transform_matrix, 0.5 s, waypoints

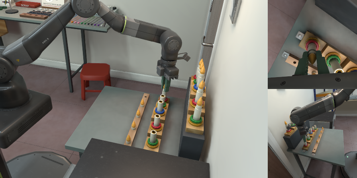R 366 -623 98, 0 0 -100, -70 -71 0, 17. Base. Camera -545 -816 680, 78 30 -54, 38 -93 4
matrix: 0.709 -0.705 0.002 0.366 -0.705 -0.709 0.000 -0.623 0.001 -0.001 -1.000 0.098; gripper: 0.017
base: 0.000 0.000 0.000

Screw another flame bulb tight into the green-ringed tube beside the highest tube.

matrix: 0.867 -0.499 -0.001 0.365 -0.499 -0.867 0.002 -0.623 -0.001 -0.001 -1.000 0.116; gripper: 0.030
